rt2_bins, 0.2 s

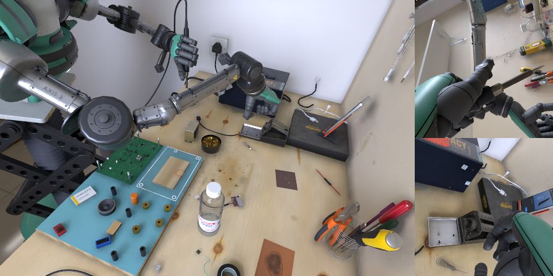R 677 -128 135, -2 3 -100, 87 48 0, 9, tips 18 30 107, 18 65 108, 6 44 74, -10 40 66, -21 39 59. L 519 -37 265, 90 -41 -16, 36 89 -28, 0, tips 66 -95 79, 22 -46 76, 5 -43 70, -12 -40 63, -29 -44 58. Base. Camera 434 -728 558, 13 76 -64, 99 -10 7

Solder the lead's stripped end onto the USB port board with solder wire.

0 130 129 112 126 127 131 232 128 132 128 128 128 128 128 128 128 128 128 128 128 128 128 128 128 128 128 128 128 255 128 128 128 128 128 128 128 128 128 128 128 128 128 128 128 128 128 128
